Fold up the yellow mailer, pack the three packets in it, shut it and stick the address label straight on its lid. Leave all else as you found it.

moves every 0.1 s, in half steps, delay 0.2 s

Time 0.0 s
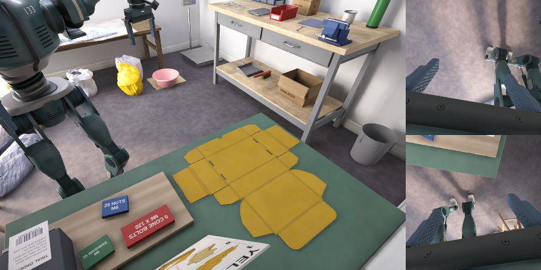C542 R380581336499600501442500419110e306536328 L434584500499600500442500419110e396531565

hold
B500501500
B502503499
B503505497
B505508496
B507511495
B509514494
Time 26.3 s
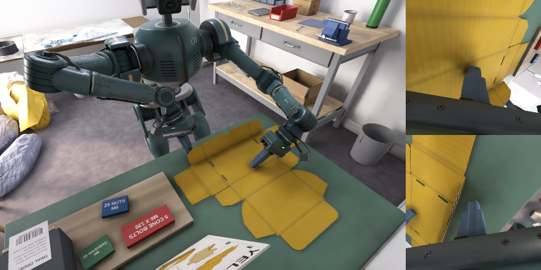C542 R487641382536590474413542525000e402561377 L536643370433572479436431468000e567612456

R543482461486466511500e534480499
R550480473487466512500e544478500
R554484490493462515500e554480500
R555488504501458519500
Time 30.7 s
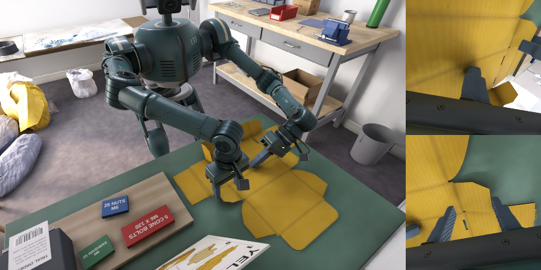C542 R516639345505600503416506446061e447573377 L536643370433572479436431468000e567612456

R509492506
R509486506
R494492495
R477506485
R478522484502500496500
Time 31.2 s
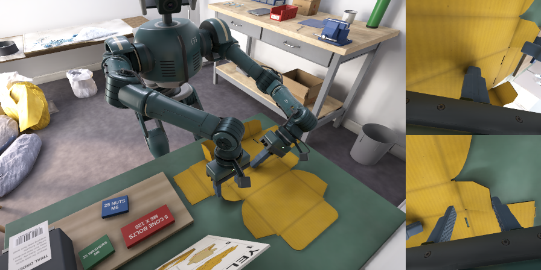C542 R516638345505600503416506446060e447573377 L536643370433572479436431468000e567612456

R491532492505500494500
R502528499509500488500
R506516501511500482500
R508504504515500477500
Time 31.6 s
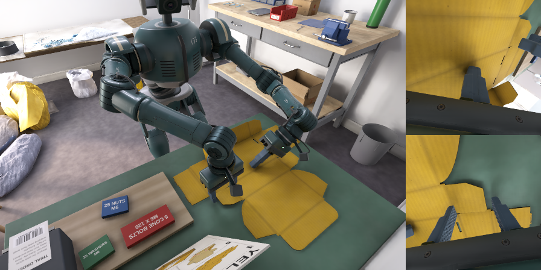C542 R513642343509599506417511446060e443575375 L536643370433572479436431468000e567612456

R511494504518500474500e470510493
R510484503517500473500
R507478502517500473500
R505472504515500479500
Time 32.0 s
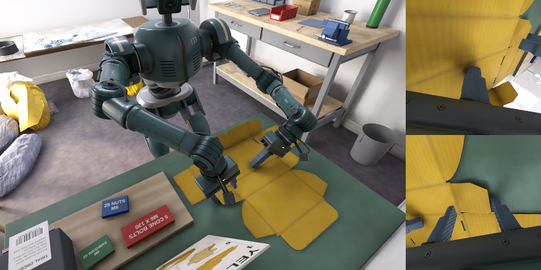C542 R515642344526595517420531448060e437578373 L536643370433572479436431468000e567612456

R509470506509500486500
R516466508505500494500
R521468512
R526474515499502498500
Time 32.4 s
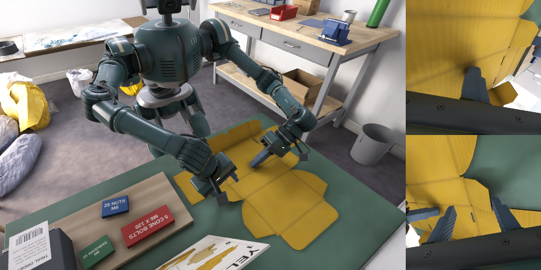C542 R516635345539589525426547452060e431579372 L536643370433572479436431468000e567612456

R528484514496502498492
R530492517494502502500
R533500518492502506487
R532506516490502507500
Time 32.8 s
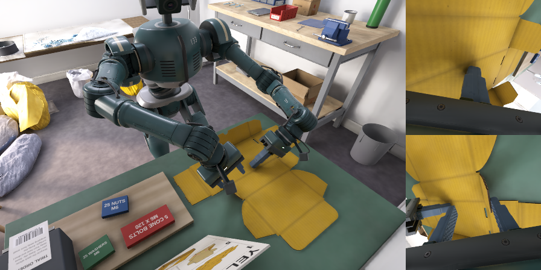C542 R521630348540589523426546452053e433577372 L536643370433572479436431468000e567612456

R530512517489502506492
R526520515489504506500
R525526514489504506500
R524530512489502506500
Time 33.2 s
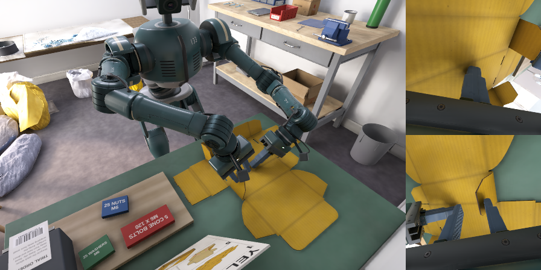C542 R528631352536592516423539450036e439574374 L536643370433572479436431468000e567612456

R521534512489502506500
R516536508489502506500
R512536506492502506500 L495520506
R507524502495502504500e514498505 L499488508508500497500
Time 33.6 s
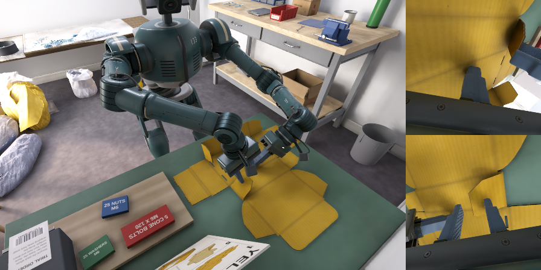C542 R532638355532594507420531448036e443574375 L536643370433572479436431468000e567612456

R500506497495500504540 L501448514508498494500
R486478491488500511540 L504420532509492488500
R471460491481502521540 L505418551508486484500
R460468502476502525540 L501440572506484478500
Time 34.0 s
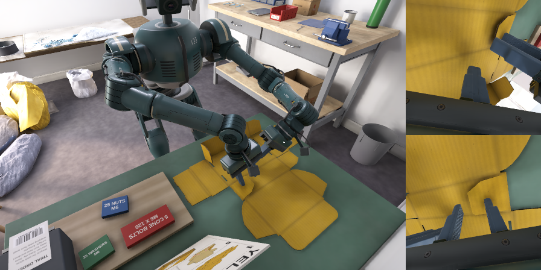C542 R533641356528596502419525448042e446574376 L537636372436575481434434464000e568610457

R455492516475500523540 L497458584501486472500
R457514529481500514536 L492474590496488468500
R466526538489500506500 L490484594495488466500
R476532535494500499500 L490490597495488466500
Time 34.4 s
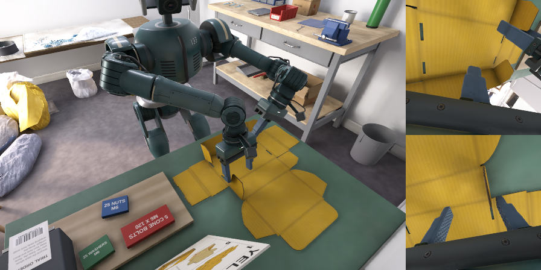C542 R523637358512598484416501446082e445562379 L537624390457587475426450454000e582604472

R485534523e492496499 L491492596495490466500
R493534510 L494500594494490465500
R498532504 L501512589490488463500
R501522502 L517544564487490465500
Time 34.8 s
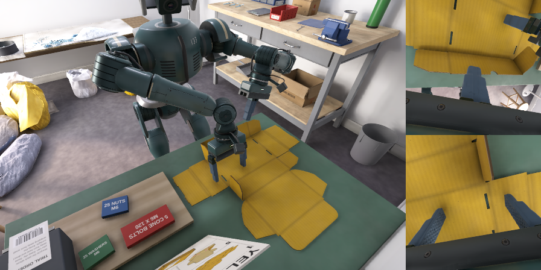C542 R519643363512597481416500446100e442561378 L535622408479592468421465450000e587602481

L535576537483492470500
L543590521483492473500
L541584515484494475500
L525552507488496484500
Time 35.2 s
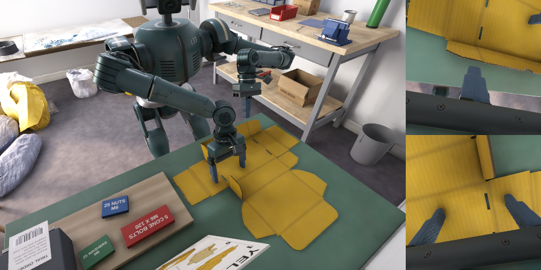C542 R519644363512597481416500446100e443562378 L541635421507589455418480447000e591605497

hold
hold
hold
L502502499
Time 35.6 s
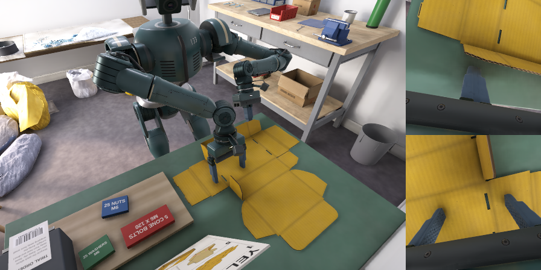C542 R519644363512597481416500446100e443562378 L544642422514585450418482446000e590607502

L504502495
L520504480
L537502463
L540494453
L530484450
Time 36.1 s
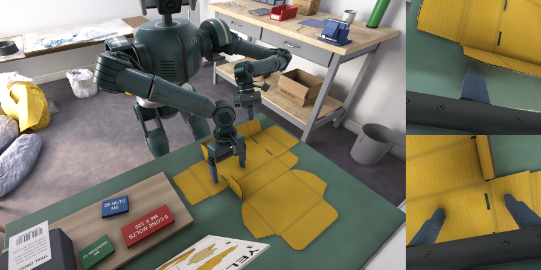C542 R519644363512597481416500446100e443562378 L546642420514585450418482446000e590607501

L518478447
L505476446501500502500
L486480448509500506500
L473486450514502509500
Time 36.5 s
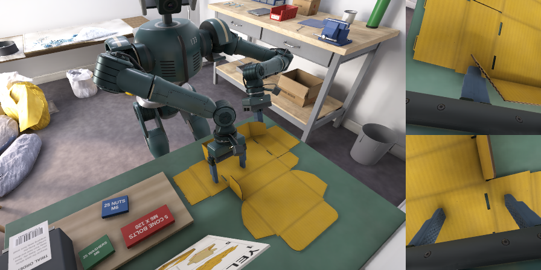C542 R519644363512597481416500446100e443562378 L552639409514586451417482446000e590606494

L462492458517504513500
L457500469517504513500
L454508482517504513500
L454514492516504511500
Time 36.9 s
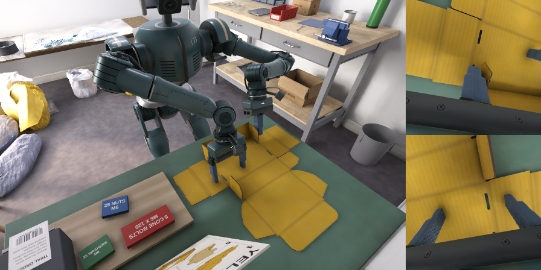C542 R519644363512597481416500446100e443562378 L547636400508591459418483446000e587605482

L457516499509502506500
L465516506
L479512505
L498504501
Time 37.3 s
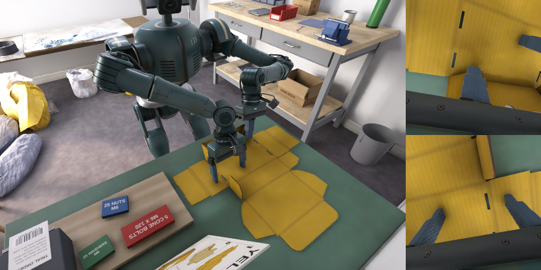C542 R519644363512597481416500446100e443562378 L537638398501595468418483446000e582605473

L522494493
L545484487501500502500e507494510
L563486471512502506500e501488494
L572492457523504511540e492480476
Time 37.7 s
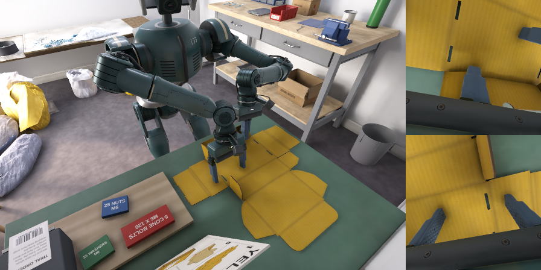C542 R519644363512597481416500446100e443562378 L536638399501595468418483446000e582606473

L581498458523504511540e490478473
L588500465518502507540e491480477
L592506467514502502540
L588512468516502501540
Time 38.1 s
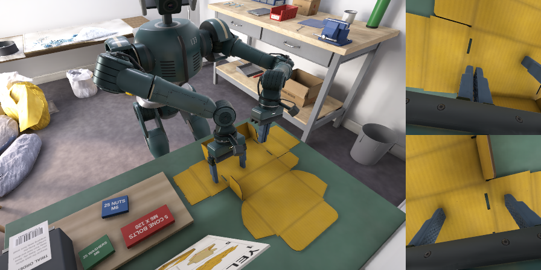C542 R519644363512597481416500446100e443562378 L551636391495598481417485446008e581602470

L572526469516502498534
L550538470513500498500
L527540480508500497500
L511534492503500498500
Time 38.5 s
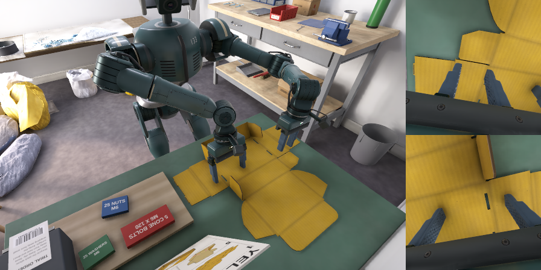C542 R519644363512597481416500446100e443562378 L569639384493599493417490446044e577598463

L502522499
hold
hold
L492508489
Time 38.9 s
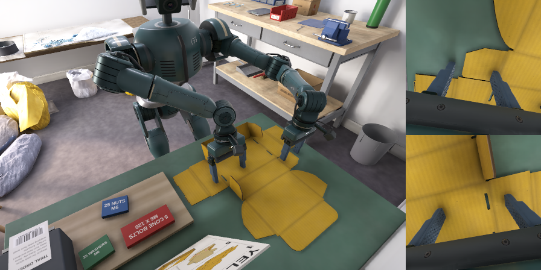C542 R519644363512597481416500446100e443562378 L572644382494600496416493446060e574598459

L485506479
L481506477498502501500
L487504485
L490500490
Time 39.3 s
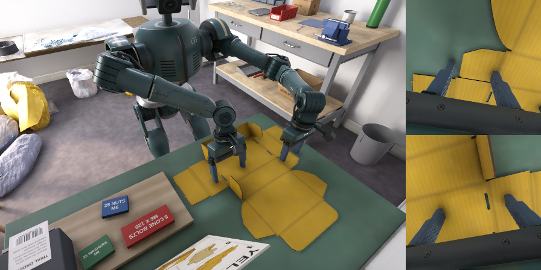C542 R519644363512597481416500446100e443562378 L571644380495600497417494445061e572598456

L491496492
L491490492
L491488494
L490486493
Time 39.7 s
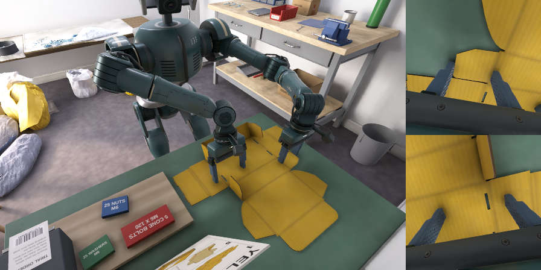C542 R519644363512597481415500447100e443562378 L570644379495600497416495445062e572597456

L490486493
L488484491
L487486492
L490492493
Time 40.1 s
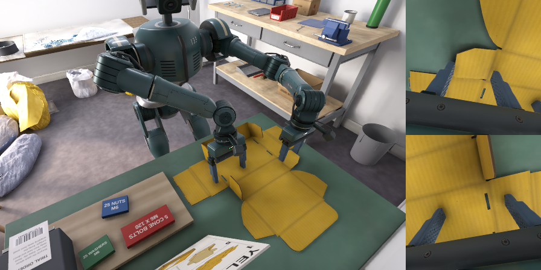C542 R519644363512597481415500447100e443562378 L570641379495600497416495446062e572596456

L491498494
hold
hold
L488494491
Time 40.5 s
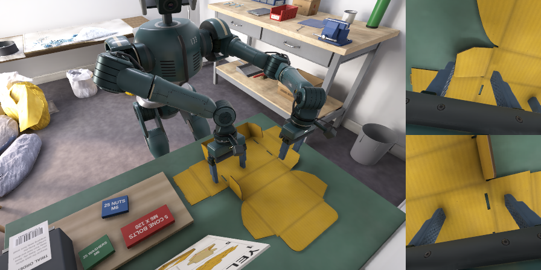C542 R519644363512597481415500447100e443562378 L569639379496600497416495446062e571595455

L488486491498502504500
L503492500
L521506512
L522522513498500504500
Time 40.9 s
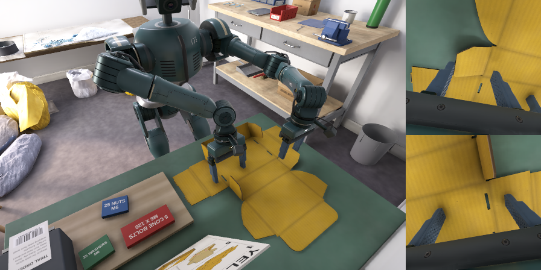C542 R519644363512597481415500447100e443562378 L569637378495600497416494446061e571594455

R498518501 L511530504496500508500
L500528497492500513500
L496518495487500517500
L492504493484500522500
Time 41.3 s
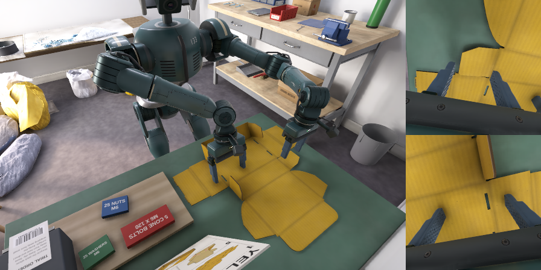C542 R519644363512597481415500447100e443562378 L572641380490599494416489447060e574597459

L491492492483498525500
L492484493483500527500
L495476496483500527500
L492472493487500522500
